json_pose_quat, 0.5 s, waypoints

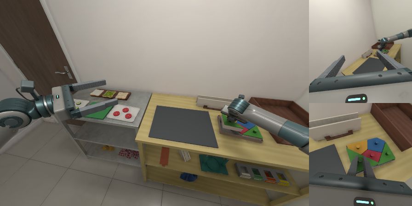R 712 -467 113, 47 -39 -79, -64 -77 0, 20. L 505 219 431, 63 -77 -7, -77 -62 -13, 128. Camera 141 6 668, 79 6 -61, 8 -100 0
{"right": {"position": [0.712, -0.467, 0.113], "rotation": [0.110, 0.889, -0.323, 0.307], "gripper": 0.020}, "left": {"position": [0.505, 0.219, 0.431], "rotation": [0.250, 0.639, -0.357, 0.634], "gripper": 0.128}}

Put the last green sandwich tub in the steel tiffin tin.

{"right": {"position": [0.710, -0.471, 0.106], "rotation": [0.113, 0.886, -0.330, 0.306], "gripper": 0.000}, "left": {"rotation": [0.250, 0.639, -0.356, 0.634]}}
